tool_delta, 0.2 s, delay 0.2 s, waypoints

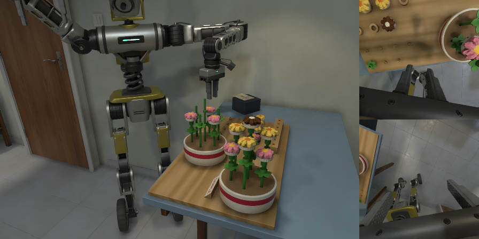R -433 20 885, 0 100 0, -98 0 -20, 110. L 125 353 1060, 0 100 -1, -73 -1 -68, 28. Base. Camera 572, -2 40 92, 100 4 0

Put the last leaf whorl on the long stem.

R500500500500500500500 L456428549501499522501 B500500500
